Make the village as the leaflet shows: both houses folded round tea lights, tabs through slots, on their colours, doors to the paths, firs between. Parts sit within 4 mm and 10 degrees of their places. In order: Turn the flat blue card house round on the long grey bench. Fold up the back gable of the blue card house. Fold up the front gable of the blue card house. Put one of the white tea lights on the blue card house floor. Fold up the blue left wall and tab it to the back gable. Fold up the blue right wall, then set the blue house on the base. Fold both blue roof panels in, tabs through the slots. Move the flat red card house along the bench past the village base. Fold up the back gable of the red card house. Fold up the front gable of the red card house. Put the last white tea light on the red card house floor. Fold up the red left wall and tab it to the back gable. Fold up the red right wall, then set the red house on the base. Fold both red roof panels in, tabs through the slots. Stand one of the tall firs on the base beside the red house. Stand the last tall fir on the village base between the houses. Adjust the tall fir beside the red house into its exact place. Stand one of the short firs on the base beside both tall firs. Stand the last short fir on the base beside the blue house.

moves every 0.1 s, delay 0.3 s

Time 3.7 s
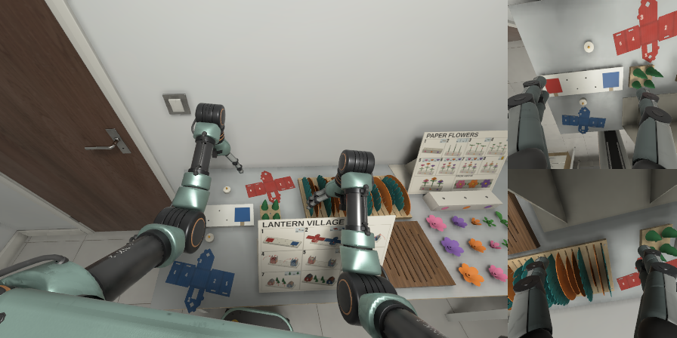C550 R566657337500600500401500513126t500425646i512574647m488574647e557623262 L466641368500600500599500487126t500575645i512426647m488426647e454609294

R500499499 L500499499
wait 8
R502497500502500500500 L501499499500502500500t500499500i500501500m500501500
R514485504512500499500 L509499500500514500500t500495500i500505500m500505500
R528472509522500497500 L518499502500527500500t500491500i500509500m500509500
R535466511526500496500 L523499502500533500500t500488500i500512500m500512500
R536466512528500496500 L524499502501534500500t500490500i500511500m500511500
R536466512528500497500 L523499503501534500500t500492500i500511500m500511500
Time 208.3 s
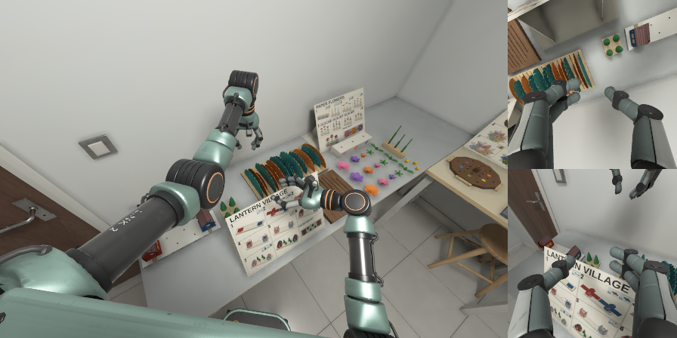C550 R519637341420539546549500587050t500466646i512533646m488533647e556631236 L490626383500600500401500487035t500527645i512475646m488474646e468584310

B506504483
hold
hold
hold
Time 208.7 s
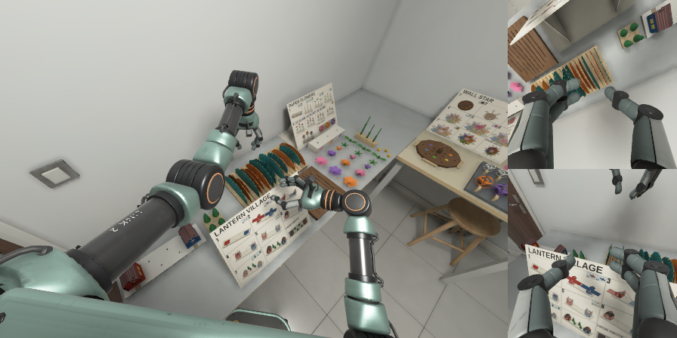C550 R519637340420539546549500587050t500466646i512533646m488533647e555631235 L490625383500600500401500487035t500527645i512475646m488474646e467584308

hold
hold
hold
hold
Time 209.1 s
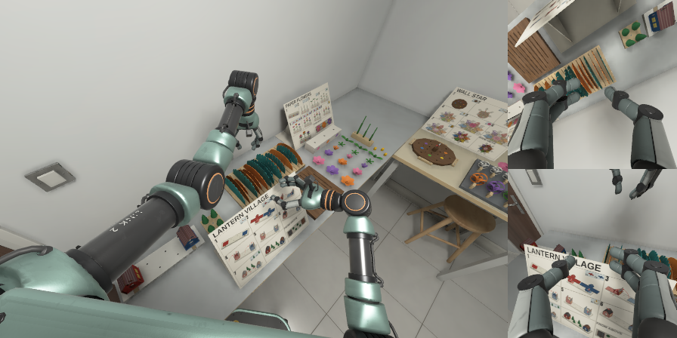C550 R519637341420539546549500587050t500466646i512533646m488533647e556631237 L490625384500600500401500487035t500527645i512475646m488474646e467584309

hold
hold
hold
L487515490500506500500
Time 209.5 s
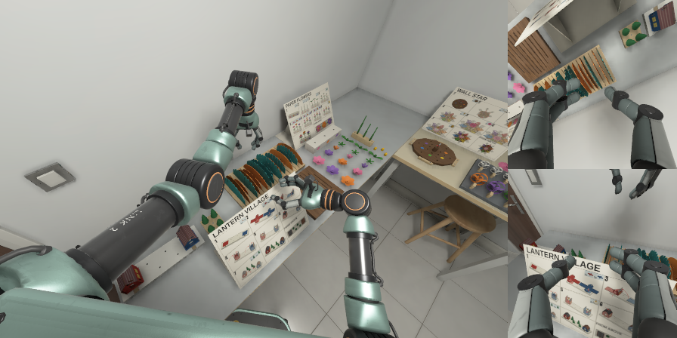C550 R519637341420539546549500587050t500466646i512533646m488533647e555631236 L490625384500600500401500487035t500527645i512475646m488474646e467584309

L475531482500512500500
L467541478500515500500
L467539478500515500500
L468539478500515500500
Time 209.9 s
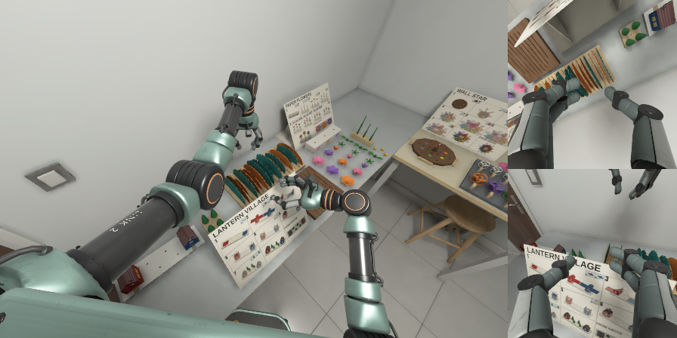C550 R519638341420539546549500587050t500466646i512533646m488533647e555631237 L487630381500600500400500492035t500527645i512475646m488474646e464592305

L470538478500515500500
L470538479500514500500
L471538479500514500500
L469540479500515501500
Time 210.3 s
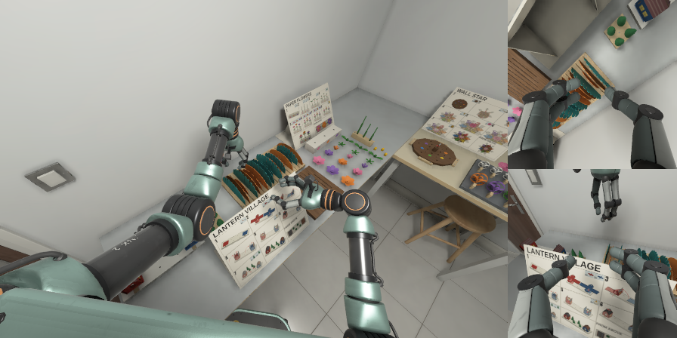C550 R519637341420539546549500587050t500466646i512533646m488533647e556631237 L474646373501600500401500514035t500527645i512475646m488474646e458608295

L469539479500515501500
L470538479500514500500
L470538479500514500500
L470538478500515500500
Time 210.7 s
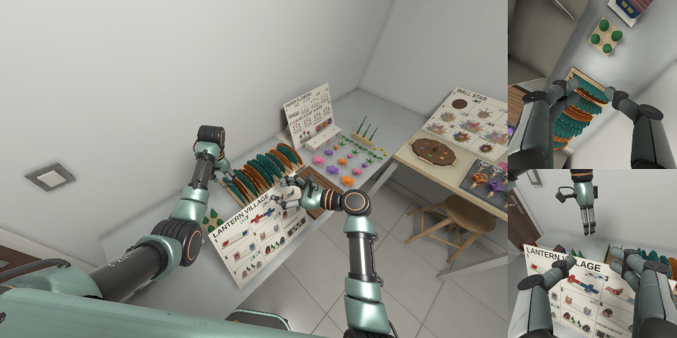C550 R519637341420539546549500587050t500466646i512533646m488533647e556631237 L461663364500600500406500535035t500527645i512475646m488474646e449618285

L471537479500515500500
L470538479500514500500
L471537480500514500500
L482522487
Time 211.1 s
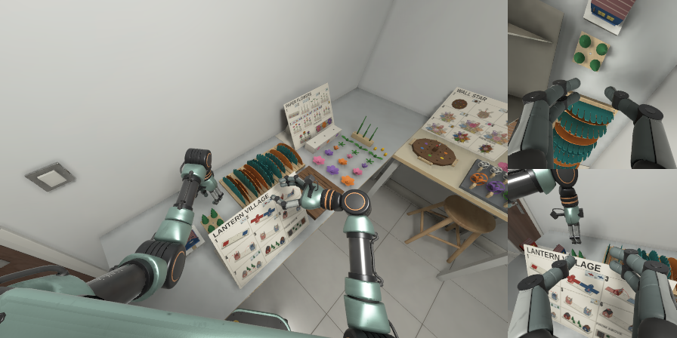C550 R519637341420539546549500587050t500466646i512533646m488533647e556631237 L449680356500600500416500554035t500527645i512475646m488474646e439624276

L494507494500503500500
L500499499
hold
hold
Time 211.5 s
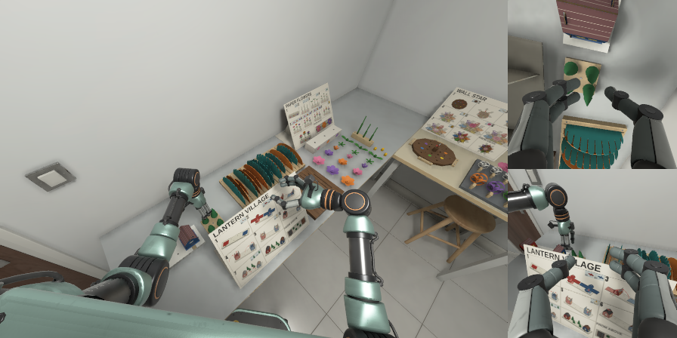C550 R519637341420539546549500587050t500466646i512533646m488533647e556631237 L440692350500600500425501566035t500527645i512475646m488474646e433626271

hold
L501498500
hold
hold
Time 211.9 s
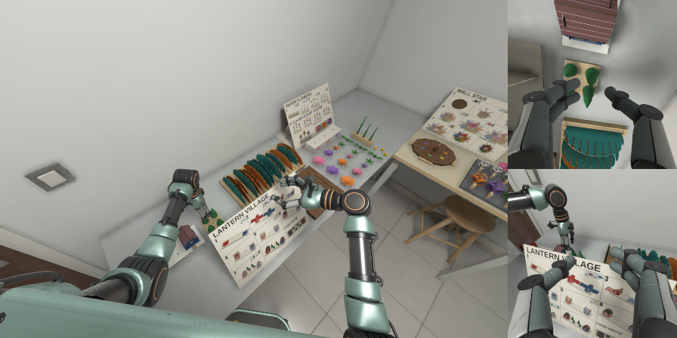C550 R519638341420539546549500587050t500466646i512533646m488533647e556631237 L439692350500600499426500567035t500527645i512475646m488474646e433626271

hold
L500512500501500500500
L500525501
L500531501
L500528501
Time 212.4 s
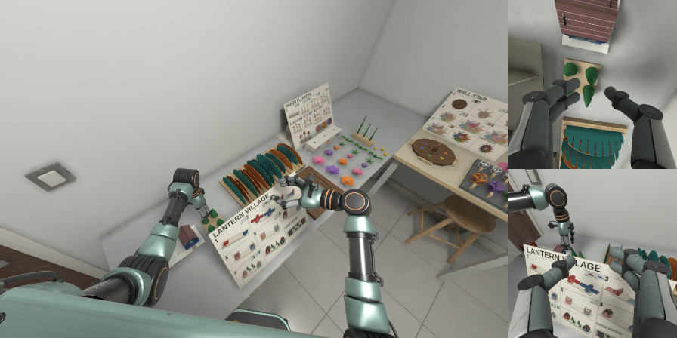C550 R519637341420539546549500587050t500466646i512533646m488533647e556631237 L440692350500600500426500567035t500527645i512475646m488474646e433625271

L500523499
L500515498
L500506498
hold
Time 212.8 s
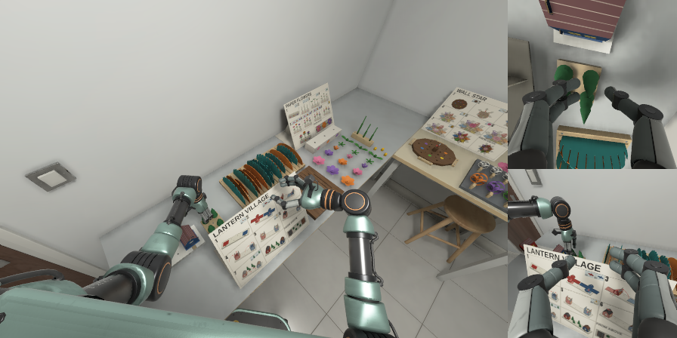C550 R519637341420539546549500587050t500466646i512533646m488533647e556631237 L440705351500600500426500567035t500527645i512475646m488474646e435624274

hold
Lt500497500i500503500m500503500
Lt500496500i500504500m500504500
hold
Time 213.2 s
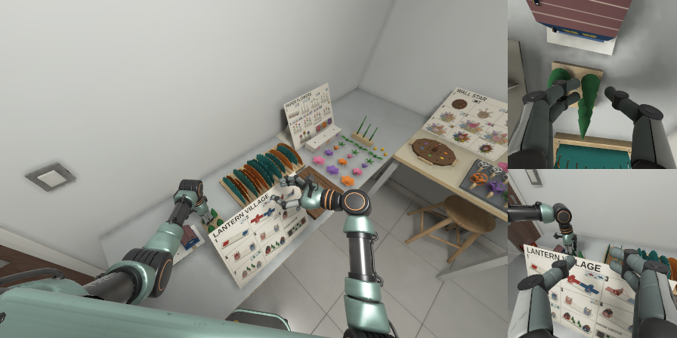C550 R519637341420539546549500587050t500466646i512533646m488533647e556631237 L440708351500600500426500567035t500527645i512475646m488474646e435624275

Lt500496500i500504500m500504500
Lt500496500i500504500m500504500
Li500504500m500504500
Lt500496500i500504500m500504500
Lt500496500i500504500m500504500
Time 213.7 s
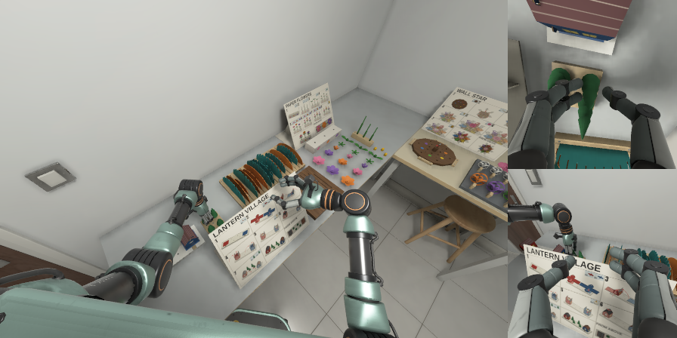C550 R519637341420539546549500587050t500466646i512533646m488533647e556631237 L440708351500600500426500567026t500522645i512479646m488479646e435624275

Li500504500m500504500
Lt500501500i500499500m500504500
Lm500504500
Lt500498500i500502500m500501500
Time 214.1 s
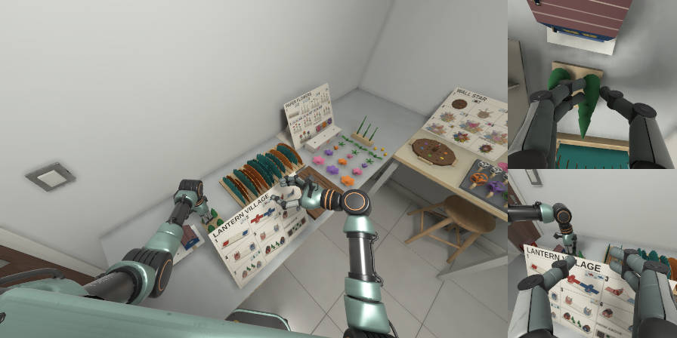C550 R519637341420539546549500587050t500466646i512533646m488533647e556631237 L440708351500600500426500567018t500518645i512483646m488483646e435624275

Lt500493498i500505499m500502499
Lm500501499
Lt500496499i500503499
Lt500496499i500504499m500503499
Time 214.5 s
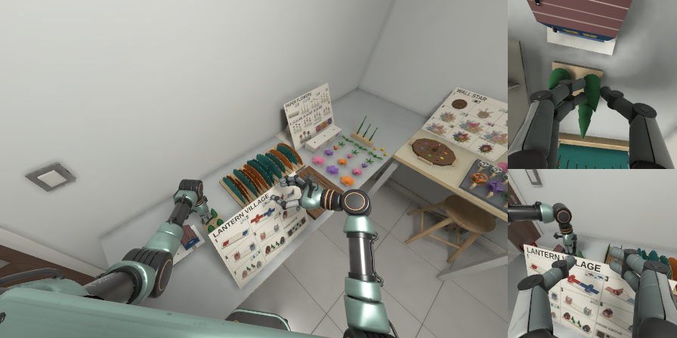C550 R519637341420539546549500587050t500466646i512533646m488533647e556631237 L440708351500600500426500567018t500519645i512483647m488485647e435624275

Lt500495499m500504499
Lt500495498
Lt500494498i500505498m500504499
L500498499i500506498
L500492499m500505498
